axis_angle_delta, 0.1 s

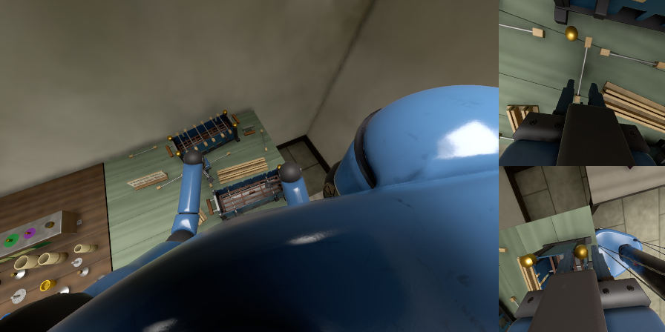R 227 -303 157, -2 -26 -97, -100 7 0, 36. L 506 47 77, 17 2 -98, 13 -99 0, 30. Base. Camera 85 -26 890, 39 -18 -90, -42 -91 0

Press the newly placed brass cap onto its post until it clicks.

right position: 0.1 0.0 -0.9; rotation: -0.32 0.76 0.57 0.1
left position: 0.1 0.0 -0.1; rotation: 0.41 0.91 -0.01 0.1
